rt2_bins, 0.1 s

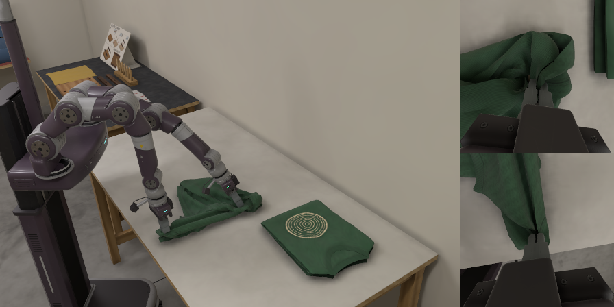R 408 -172 63, 7 0 -100, 59 -81 4, 3. L 671 31 28, 45 -7 -89, 31 -92 23, 7. Base. Camera 803 -1480 1137, -9 86 -50, 100 7 -6

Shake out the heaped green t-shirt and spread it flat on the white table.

0 128 128 128 128 128 128 241 128 128 131 128 128 128 241 128 128 128
